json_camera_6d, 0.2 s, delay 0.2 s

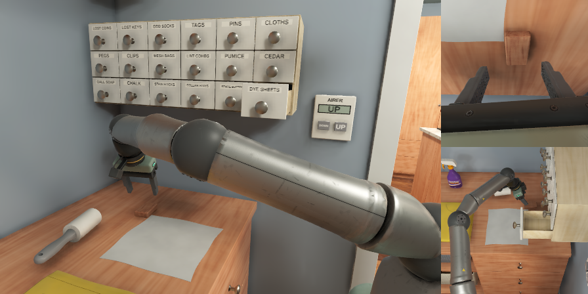R -240 130 876, 4 79 61, -99 -6 14, 72. Camera 433, 3 -97 -23
{"arm": {"position": [-0.240, 0.130, 0.876], "rotation": [-0.149, 0.604, -0.783, -0.988, -0.059, 0.143], "gripper": 0.072}}

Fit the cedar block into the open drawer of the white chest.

{"arm": {"position": [-0.250, 0.150, 0.880], "rotation": [-0.218, 0.599, -0.771, -0.974, -0.078, 0.215], "gripper": 0.072}}
